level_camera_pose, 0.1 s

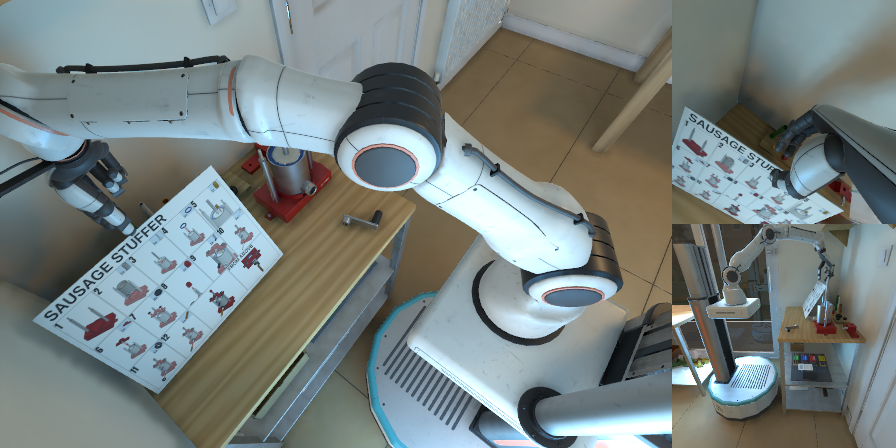R -435 552 349, 19 97 -15, -79 25 56, 33, tips 21 40 176, 34 94 178, 9 94 178, -14 57 94, -30 55 84. Base. Camera 1614, -4 86 52, 100 5 0
R391638337519597485421525556033t500500500i500500500m500500500r500500500l500500500 B500500500

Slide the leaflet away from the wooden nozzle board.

R392642336519597485422525557030t500502500i500498500m500499500r500501500l500501500
